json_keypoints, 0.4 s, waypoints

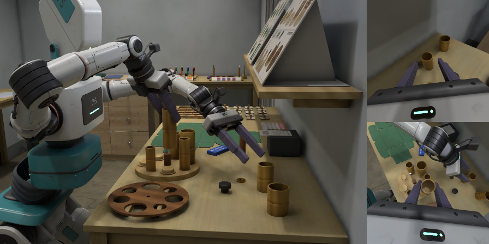R 420 -101 204, 36 45 -82, 79 -62 0, 42. L 665 -139 97, 62 -53 -58, -65 -76 1, 68. Base. Camera 579 -1248 458, -10 97 -23, 99 10 -2
{"right": {"points": [376.8, -155.5, 302.4, 395.3, -82.3, 204.2, 443.8, -120.5, 204.3]}, "left": {"points": [591.1, -75.2, 166.1, 636.8, -172.8, 97.2, 694.2, -105.5, 96.7]}, "base": [0.0, 0.0, 0.000]}

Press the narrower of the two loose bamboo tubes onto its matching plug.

{"right": {"points": [314.8, -41.7, 282.8, 337.8, 28.0, 184.4, 377.7, -4.5, 184.2]}, "left": {"points": [593.1, -75.4, 164.1, 639.7, -172.9, 95.8, 696.8, -105.4, 95.6]}}
